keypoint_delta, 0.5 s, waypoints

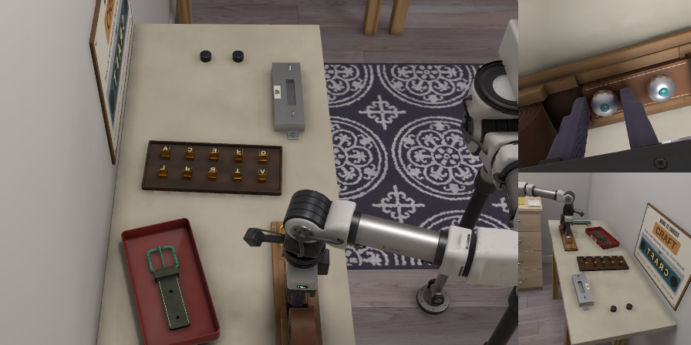R 101 1167 680, 0 100 0, 3 0 100, 32. Camera 1990, 2 78 63, 100 -3 0

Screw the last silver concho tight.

R500500500550501532452501469
